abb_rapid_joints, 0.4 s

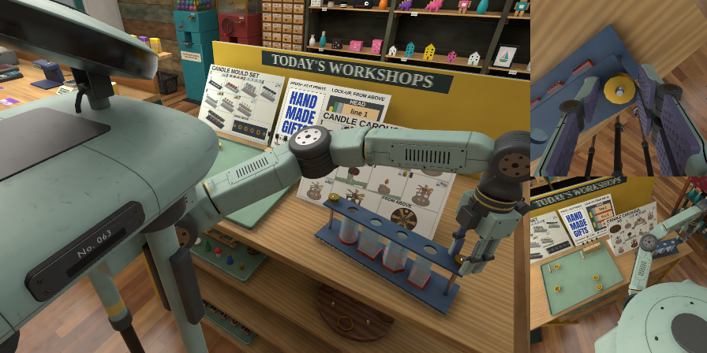R joints 39 110 88 56 74 103 -45, 463 -589 142, 0 0 -100, -78 -63 0, 37. Torso joints 620. Base. Camera -120 -442 652, 72 40 -56, 48 -88 -2
MoveAbsJ [38.6,109.8,88.2,55.8,74.3,102.6,-45.4], vmax, fine, tool0;
g_MoveTo 37.4;
Set_torso [619.8];
Set_base [0.0,0.0,0.0];

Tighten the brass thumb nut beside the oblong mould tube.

MoveAbsJ [38.5,111.6,91.5,56.1,70.9,100.8,-95.5], vmax, fine, tool0;
